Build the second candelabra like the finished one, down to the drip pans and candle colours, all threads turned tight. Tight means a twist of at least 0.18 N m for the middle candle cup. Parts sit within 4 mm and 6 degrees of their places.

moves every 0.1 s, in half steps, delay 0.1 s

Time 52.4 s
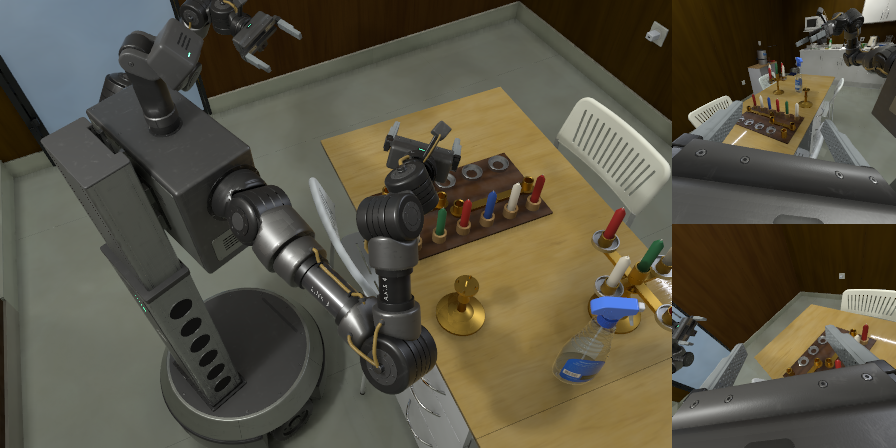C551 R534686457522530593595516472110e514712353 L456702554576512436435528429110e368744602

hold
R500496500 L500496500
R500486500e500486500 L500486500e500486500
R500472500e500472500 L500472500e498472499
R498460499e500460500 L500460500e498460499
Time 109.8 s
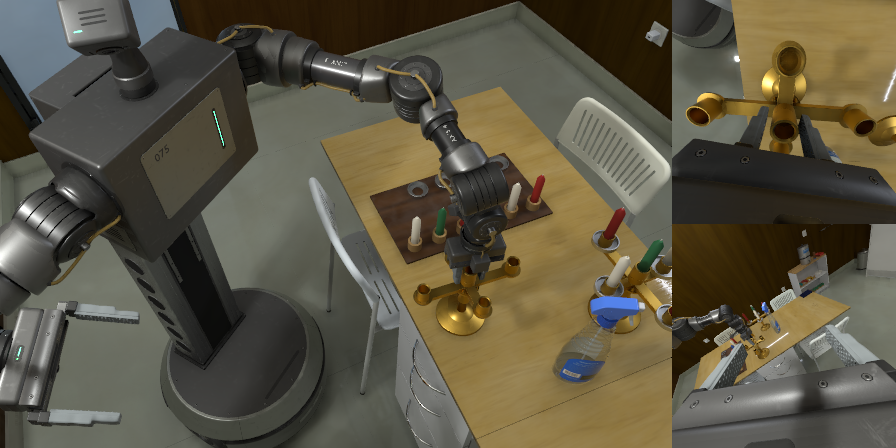C551 R429651323595530503498516401110e324677314 L557755417500600500597500526043e529666467

L500500500500390500500e500502500
L500500500500390500500
L500500500500398500500
L499502502500436500500
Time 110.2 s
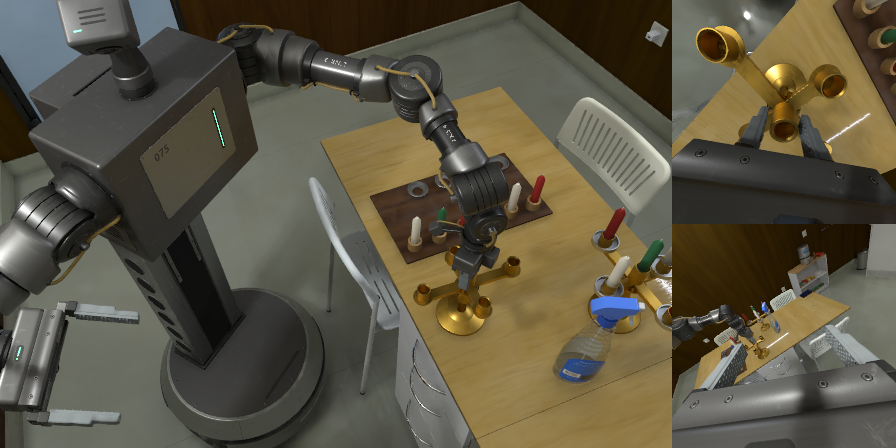C551 R429650323595530503498516401110e323677314 L557755416500600500548500588043e529667467

hold
L499500502500496500500
L498500499500500500460
L500500500500500500460
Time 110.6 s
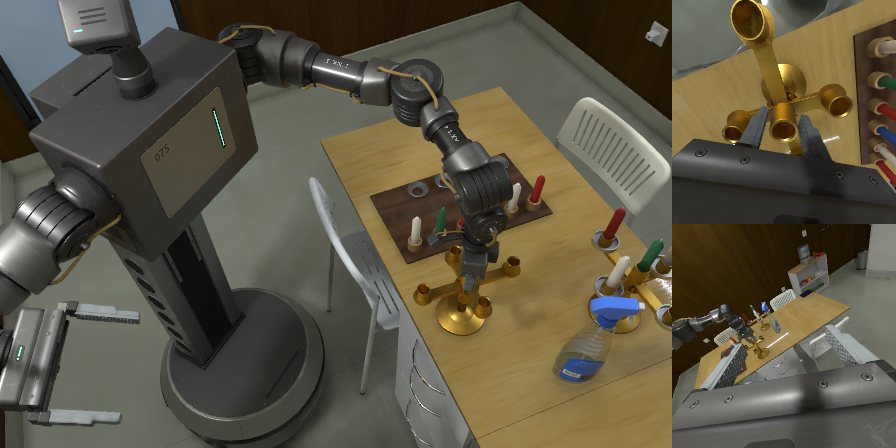C551 R430650323595530503498516401110e323677314 L557755417500600500521500598043e529669468

L500500500500500500462
hold
L500500500500508500500
L500500500500544500500
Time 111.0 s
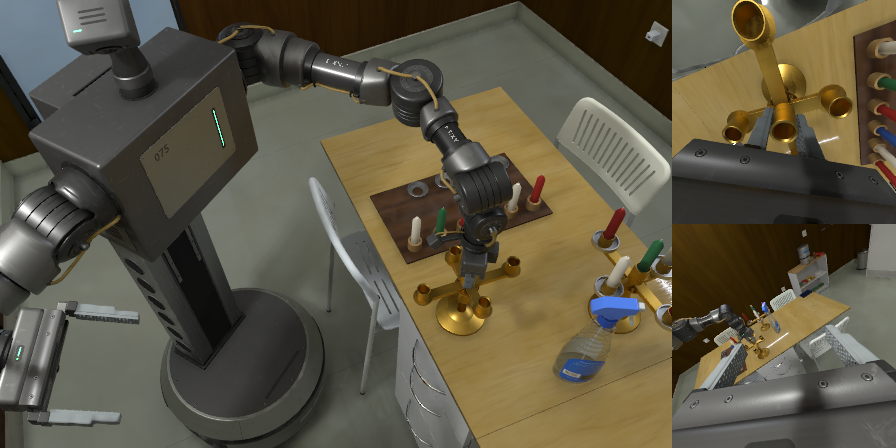C551 R429650323595530503498516401110e323677314 L557755417500600500520500598031e529669468

L500500500500584500500e501482498
L500500500500600500500
L500500500500602500500
L500500500500604500500e499474497
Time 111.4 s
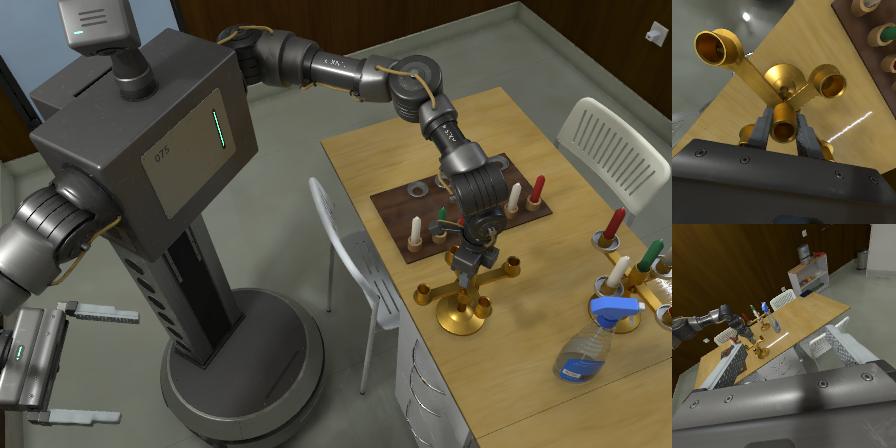C551 R429651323595530503498516401110e324677314 L557755417500600500566500575031e529666467

L500500500500604500500
L500500500500604500500
L500500500500606500500
L500500500500606500500
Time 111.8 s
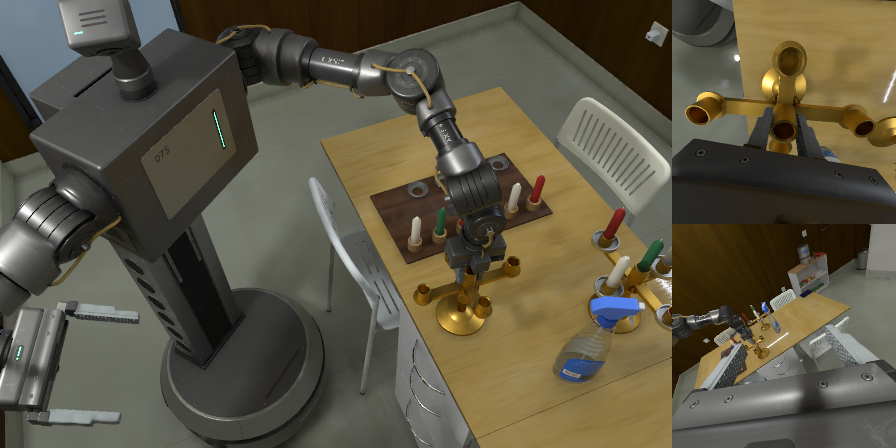C551 R429650323595530503498516401110e324677314 L557755417500600500600500507031e528661466

L500500500500604500500e499494497
L500500500500604500500e502504501
L500500500500604500500
L500500500500606500500e500500500
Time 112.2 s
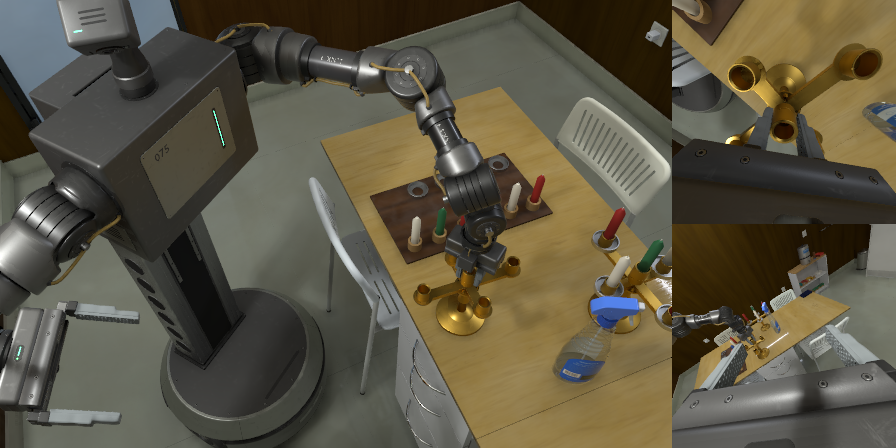C551 R430650323595530503498516401110e323677314 L557755417500600500576500435031e528660466

L500500500500606500500e500504500
L500500500500606500500e500504500
L500500500500606500500e499500497
L500500500500604500500e499498497
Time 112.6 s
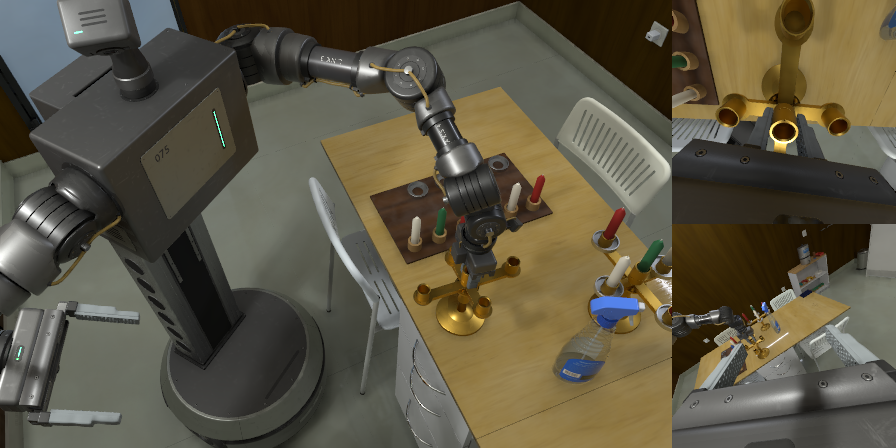C551 R429650323595530503498516401110e324677314 L557755417500600500508500400031e528660466

L500500500500606500500e503502503
L500500500500606500500
L500500500500606500500e500498500
L499500502500604500500e504502506
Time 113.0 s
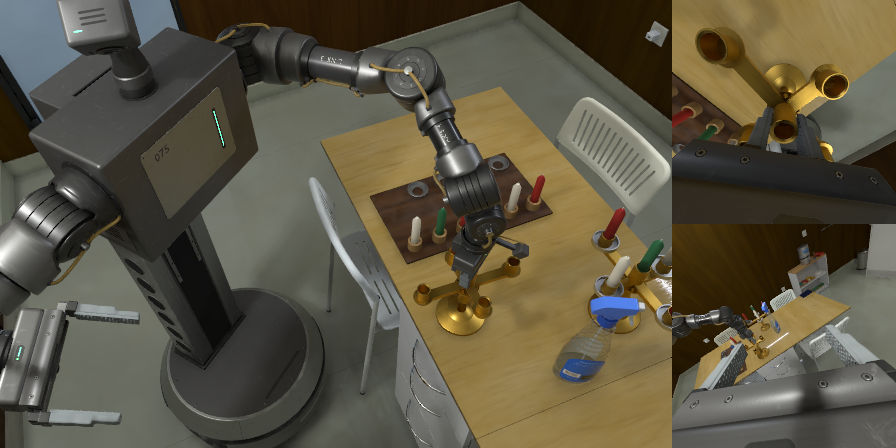C551 R429650323595530503498516401110e323677314 L557755417500600500435500424031e528659465

L499500502500604500500e504504506
L500500500500604500500e503502503
L500500500500604500500
L500500500500606500500e500498500
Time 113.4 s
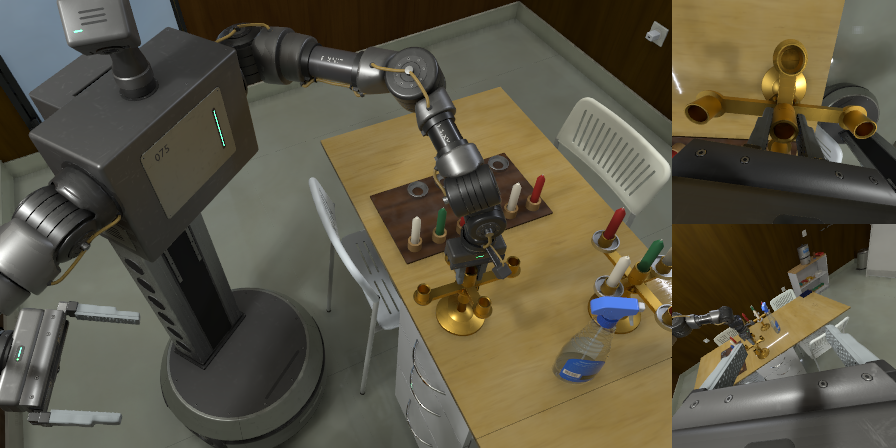C551 R430650323595530503498516401110e323677314 L557755417500600500400500491031e528660466

L500500500500606500500e504504506
L500500500500606500500
L500500500500606500500
L500500500500606500500
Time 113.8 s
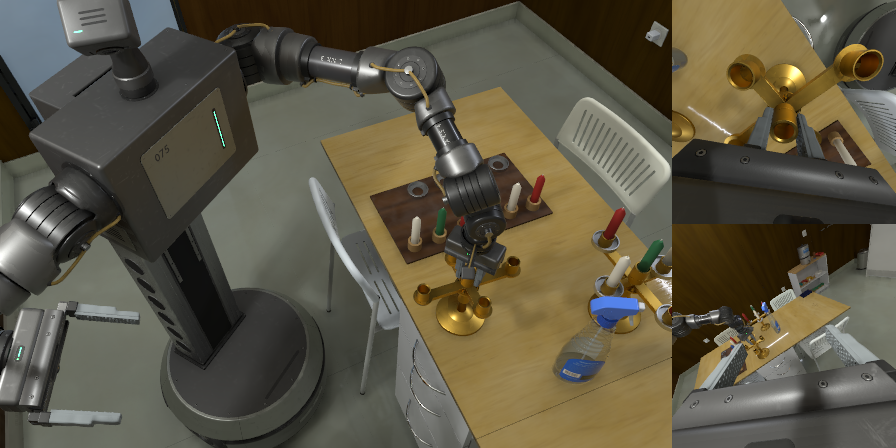C551 R430650323595530503498516401110e323677314 L557755417500600500423500564031e528659465

L500500500500598500500
L500500500500562500500
L500500500500522500500
hold
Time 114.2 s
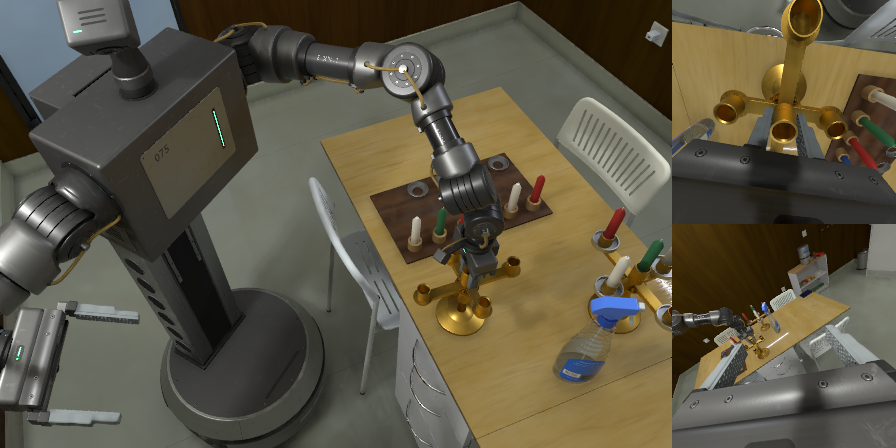C551 R429650323595530503498516401110e323677314 L557755417500600500478500597031e526655464

hold
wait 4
L500502500500500500512
hold
hold
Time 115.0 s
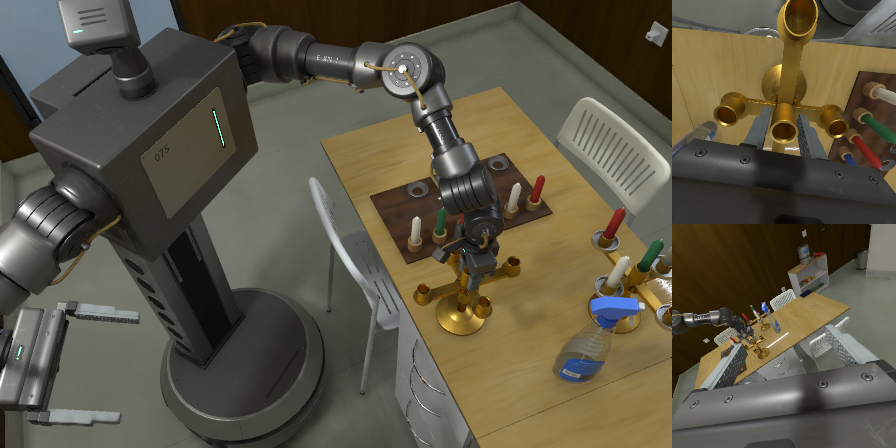C551 R429650323595530503498516401110e323677314 L557755417500600500479500598043e526655464

hold
L500498500500476500500
L500498500500432500500
L502500501498400499500
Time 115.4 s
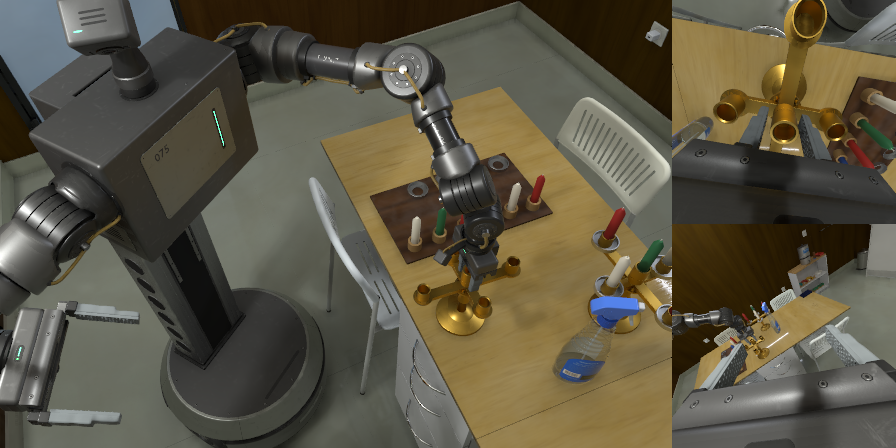C551 R429650323595530503498516401110e323677314 L557755416500600500466500594043e526655464

L502500501500388500500
L499500502500388500500
L500500500500390500500
L500500500500390500500
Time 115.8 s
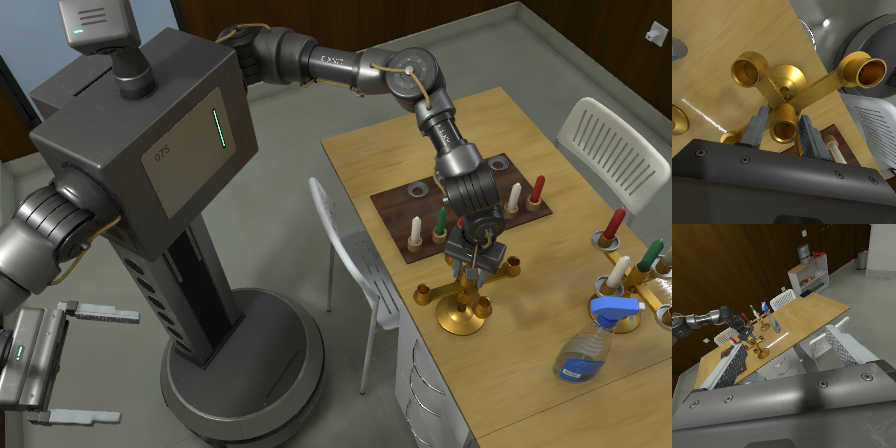C551 R430650323595530503498516401110e323677314 L557755417500600500408500539043e528660466

L500500500500390500500
L500500500500388500500
L500500500500390500500e502514501
L499500502500390500500e501506503
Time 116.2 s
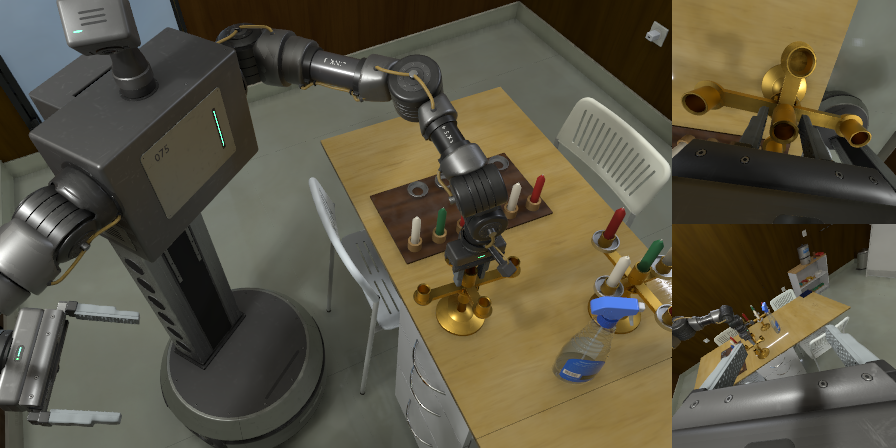C551 R429650323595530503498516401110e323677314 L557755416500600500409500459043e529666467

L500500500500388500500e500502500
L500500500500388500500e501498498
L500500500500390500500e498496499
L500500500500388500500e503496499
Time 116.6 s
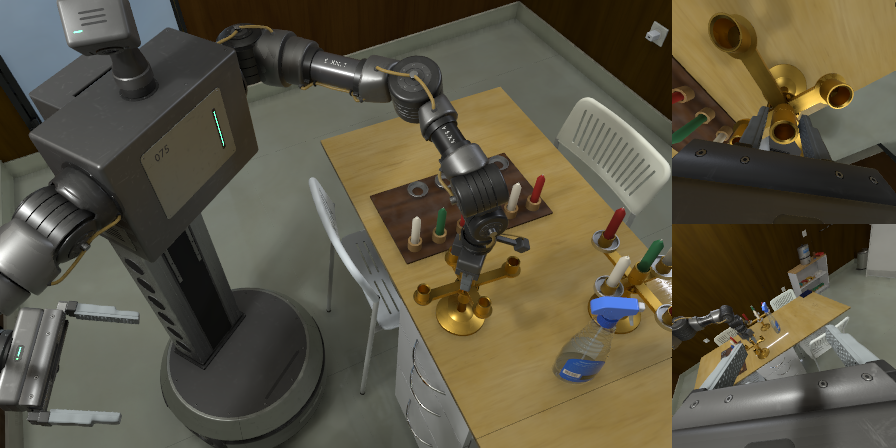C551 R429650323595530503498516401110e323677314 L557755417500600500469500405043e529666467

L500500500500390500500
L500498500500390500500e502502501
L499500502500388500500e501498503
L499500502500388500500e501498503
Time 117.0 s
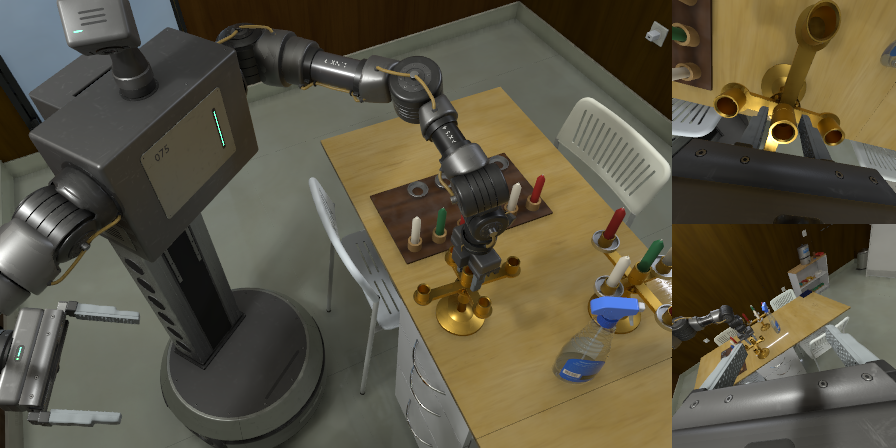C551 R430650323595530503498516401110e323677314 L557755417500600500548500412043e529667467

L500500500500386500500e498500499
L500500500500390500500e501494498
L500500500500390500500
L500500500500388500500e500504500
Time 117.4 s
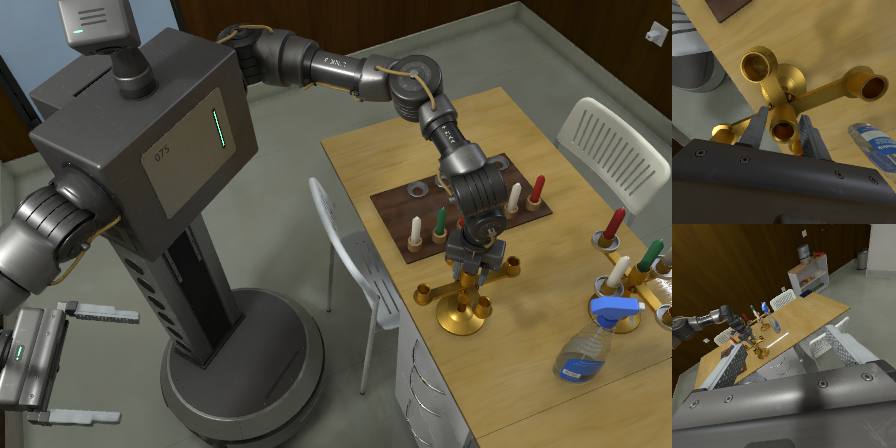C551 R429650323595530503498516401110e323677314 L557755417500600500597500476043e529666467

L499500502499388502500e501498503
L499500502500388500500e502498501
L500500500500390500500e503500499
L500500500500388500500e501498498
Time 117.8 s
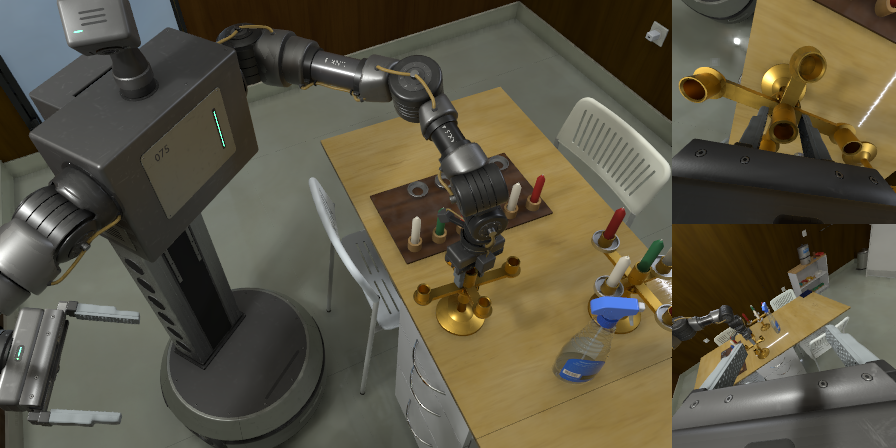C551 R429651323595530503498516401110e323677314 L557755417500600500583500556043e529666467

L500498500500388500500
L500500500500412500500
L499502502500458500500
hold
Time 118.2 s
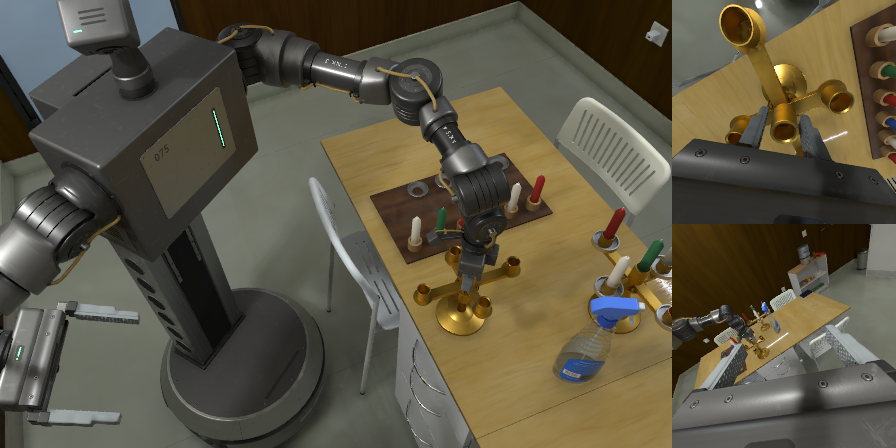C551 R429650323595530503498516401110e323677314 L557755417500600500528500596043e529668467

hold
L500498500500500500460
L500498500500500500460
L500500500500500500460
hold
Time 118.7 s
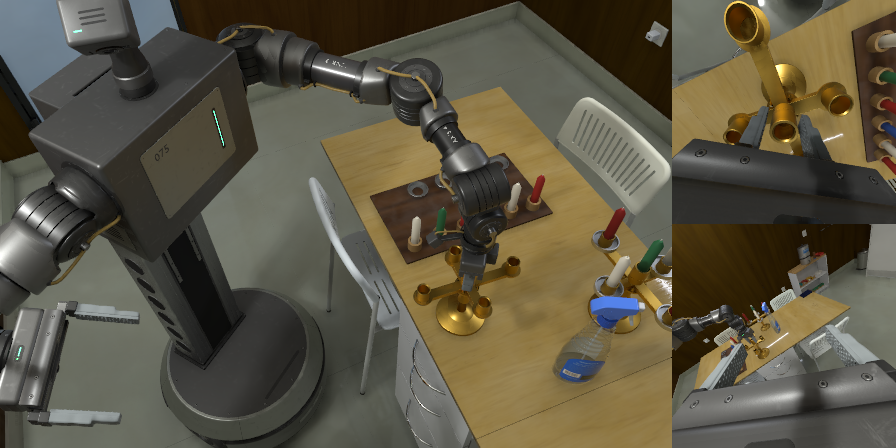C551 R429650323595530503498516401110e323677314 L557755417500600500526500597043e529668467

L500500500500500500468
hold
L500500500500524500500
L500500500500566500500e501484498
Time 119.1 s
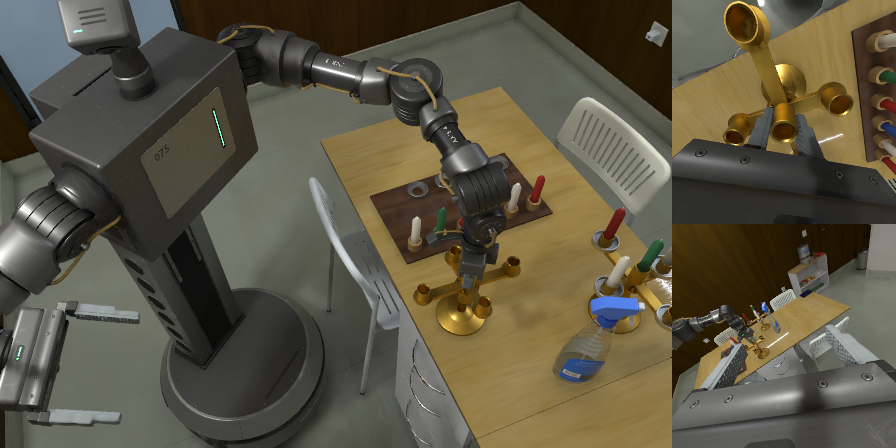C551 R429650323595530503498516401110e323677314 L557755417500600500528500596031e529668467

L500500500500596500500
L500500500500602500500
L500500500500604500500e499474497
L500500500500606500500
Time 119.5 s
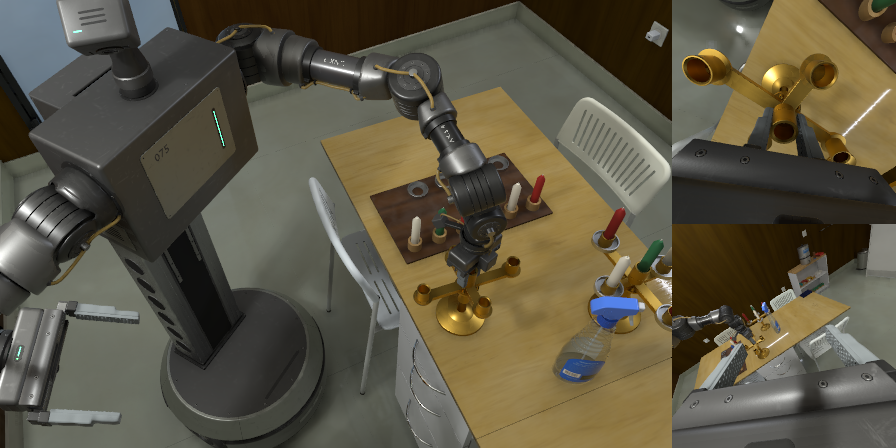C551 R429650323595530503498516401110e323677314 L557755417500600500582500557031e529665467

L500500500500606500500
L500500500500604500500
L500500500500604500500e497490497
L500500500500604500500e500500500
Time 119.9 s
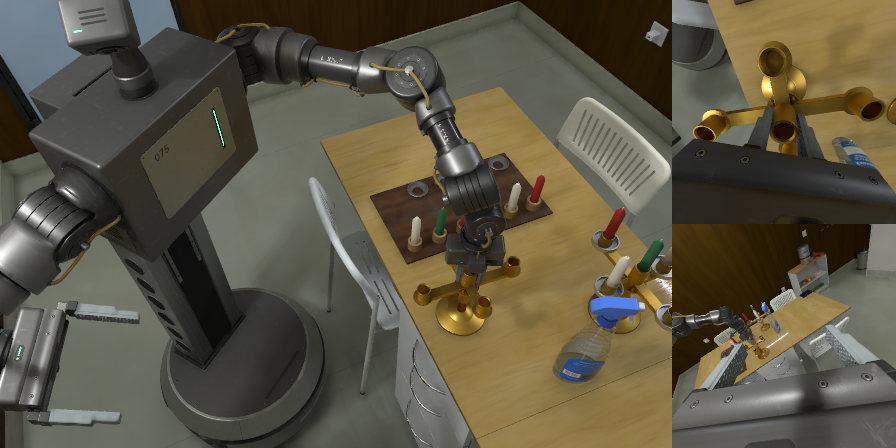C551 R429650323595530503498516401110e323677314 L557755417500600500598500482031e528660466

L500500500500604500500e499502497
L500500500500604500500e499502497
L500500500500604500500e499500497
L500500500500606500500e500500500
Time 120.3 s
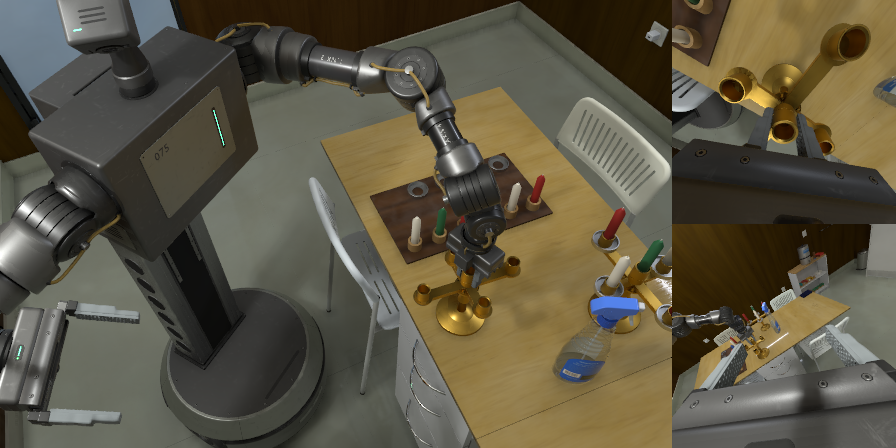C551 R429650323595530503498516401110e323677314 L557755417500600500558500418031e528660466

L500500500500606500500e500500500
L500500500500606500500e500500500
L500500500500606500500e500500500
L500500500500606500500e499500497
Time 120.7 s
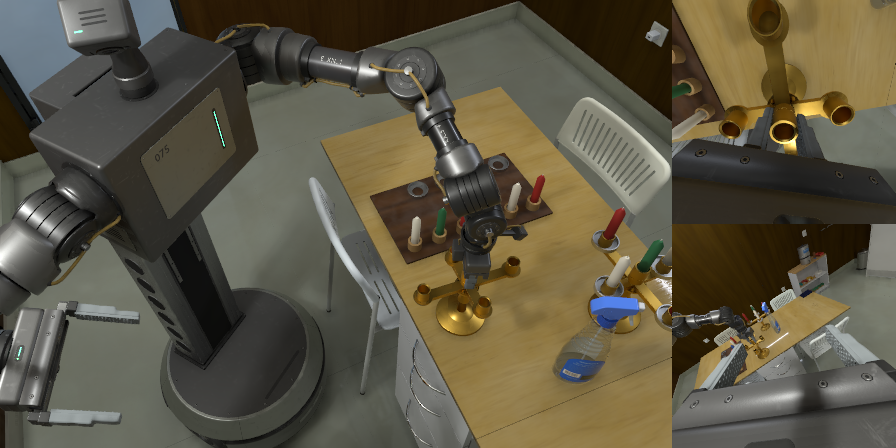C551 R429651323595530503498516401110e323677314 L557755417500600500483500402031e528660466

L500500500500604500500e499500497
L500500500500606500500e503502503
L500500500500604500500
L500500500500604500500e500496500
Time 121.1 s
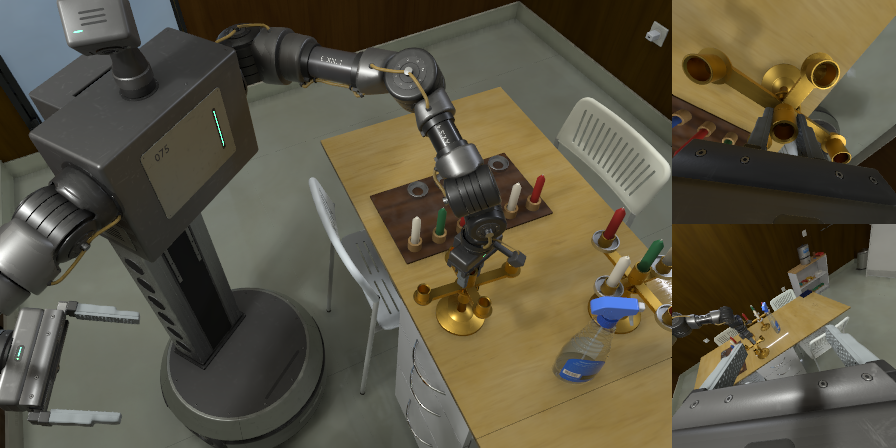C551 R429651323595530503498516401110e323677314 L557755417500600500419500442031e528660465

L500500500498606499500e501502503
L500500500500604500500e503504503
L500500500500604500500e503504503
L500500500500606500500
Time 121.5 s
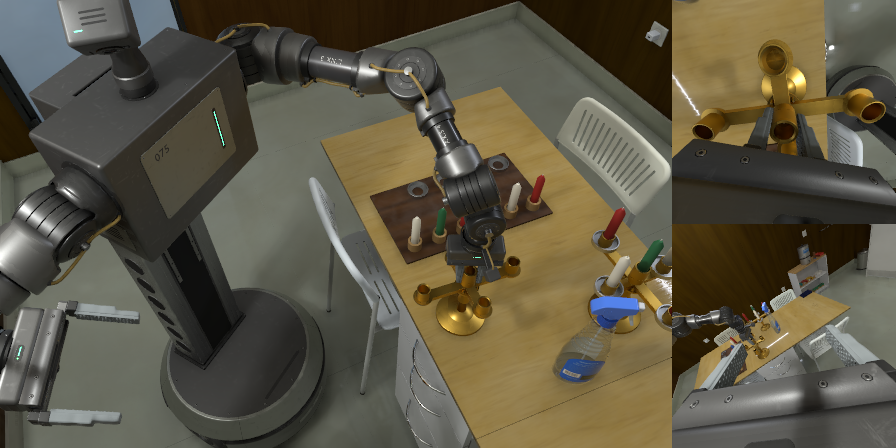C551 R429650323595530503498516401110e323677314 L557755417500600500401500517031e528660465

L500500500500604500500e500498500
L500500500500604500500
L500500500500604500500
L500500500500606500500
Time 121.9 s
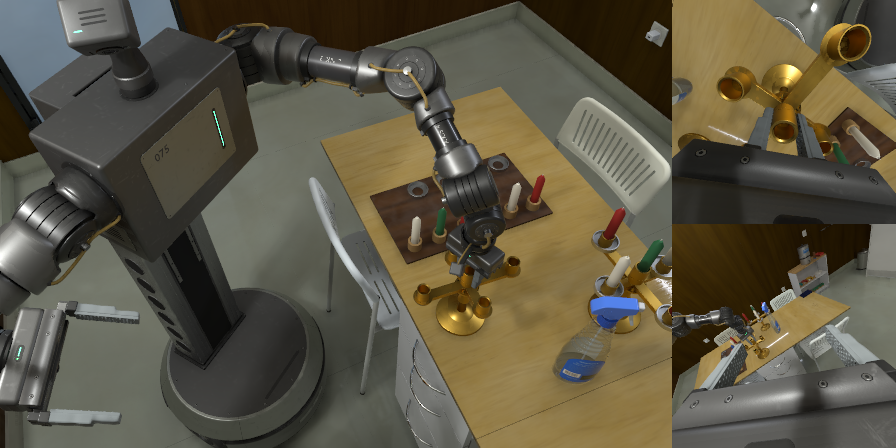C551 R429650323595530503498516401110e323677314 L557755417500600500441500581031e527659465

L500500500500582500500
L500500500500540500500
hold
hold
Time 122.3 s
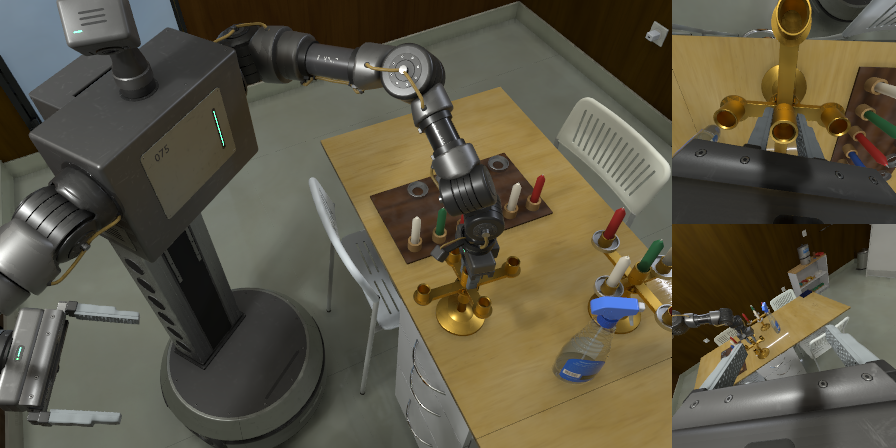C551 R429651323595530503498516401110e323677314 L557755417500600500485500599031e526655464

hold
L500500500500500500512
hold
hold
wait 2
